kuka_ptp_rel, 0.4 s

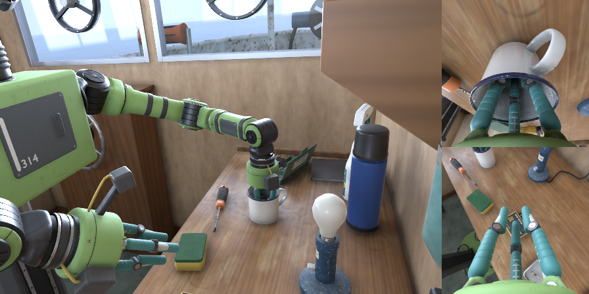R joints 25 52 -20 133 -104 65 -36, 443 -103 201, 42 71 -57, 89 -19 41, 25. L joints 55 47 -59 87 66 -92 -49, 509 286 20, 0 0 -100, 99 13 0, 16. Torso joints 771. Camera 682 -423 522, -34 86 -38, 94 34 -8

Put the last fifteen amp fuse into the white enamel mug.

L: PTP_REL {A1 1.69, A2 0.67, A3 0.87, A4 1.68, A5 1.28, A6 -2.65, A7 0.73}
